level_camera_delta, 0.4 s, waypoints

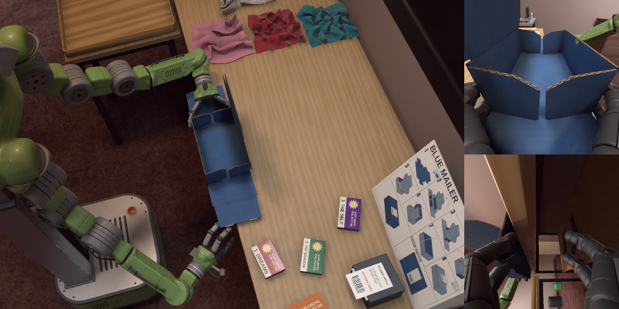R -173 1685 672, 59 5 81, 1 100 -7, 66, tips 19 -41 147, 18 41 146, -18 41 147, -18 -41 147. L -212 1610 1065, 22 29 -93, -97 0 -23, 126, tips 19 83 140, 18 -82 140, -18 -82 140, -18 84 139. Base. Camera 2398, -8 86 50, 100 9 0

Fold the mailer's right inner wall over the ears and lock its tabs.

R497427517500499499501t500500500i500500500m500500500r500500500 L499500500500500500499t500477508i500537510m500537509r500460510 B500500500
